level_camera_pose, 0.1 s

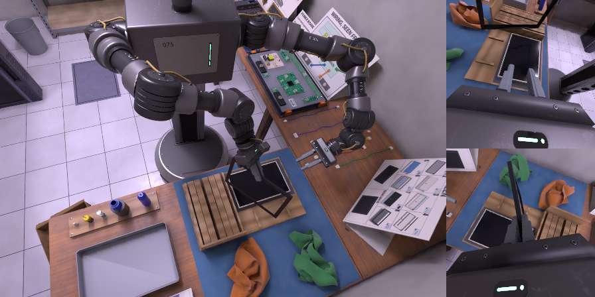R 191 755 296, 43 70 -57, -61 -24 -75, 8. L 387 830 384, -79 53 -31, -36 1 93, 28. Base. Camera 977, 7 88 47, 100 -8 0
R548689324543570443439476425008 L597707346421553469464501593028 B500500500

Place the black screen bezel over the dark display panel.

R554689327549568446452469418000
